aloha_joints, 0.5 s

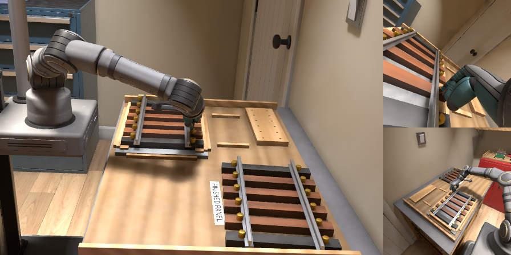R joints 69 60 57 69 6 79 -96, 488 -157 71, 3 29 -96, 34 90 28, 0, tips 18 37 67, 14 41 105, 5 37 63. Torso joints 463. Base. Camera 421 -1274 578, 5 91 -41, 100 -3 6
[1.201, 1.044, 0.990, 1.211, 0.107, 1.385, -1.677, 0.00, 0.018, 0.037, 0.067, 0.014, 0.041, 0.105, 0.005, 0.037, 0.063, 0.463, 0.000, 0.000, 0.000]

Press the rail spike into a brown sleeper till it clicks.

[1.204, 1.008, 1.004, 1.239, 0.118, 1.373, -1.655, 0.00, 0.018, 0.037, 0.068, 0.014, 0.043, 0.105, 0.005, 0.037, 0.063, 0.463, 0.000, 0.000, 0.000]
